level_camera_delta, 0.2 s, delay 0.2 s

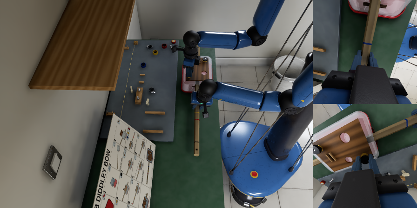R 95 1039 964, 0 100 0, -31 0 -95, 25. L 118 1089 782, -14 95 28, 98 17 -10, 23. Base. Camera 1142, -6 80 59, 100 8 0

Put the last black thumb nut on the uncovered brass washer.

R500508500500500500495 L500500500500500500489 B500500500
